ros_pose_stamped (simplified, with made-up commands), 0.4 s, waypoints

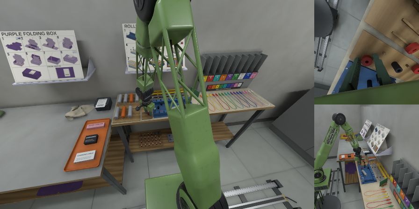R 606 162 8, 8 -7 -99, 71 70 1, 34. Base. Camera 23 182 627, 74 -11 -66, -15 -99 0
pose: {position: {x: 0.6062, y: 0.1624, z: 0.0080}, orientation: {x: 0.384, y: 0.922, z: -0.016, w: 0.049}}
gripper: {position: 0.0344}
base: {forward: 0.0000, left: 0.0000, turn_left: 0.000}

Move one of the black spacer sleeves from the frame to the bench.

pose: {position: {x: 0.6072, y: 0.1623, z: 0.0189}, orientation: {x: 0.380, y: 0.923, z: -0.016, w: 0.049}}
gripper: {position: 0.0360}
